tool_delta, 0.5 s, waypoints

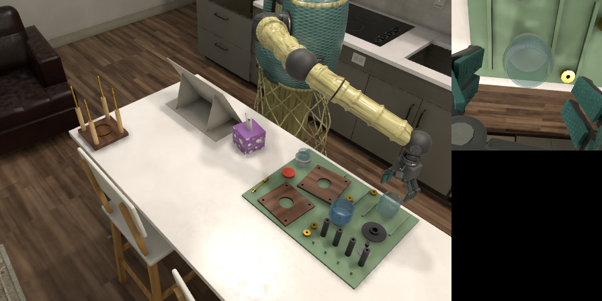R 659 1109 1001, 0 100 0, -51 0 86, 98. Base. Camera 1250, 0 67 74, 100 -1 0

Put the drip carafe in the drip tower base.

R504502588 B500500500
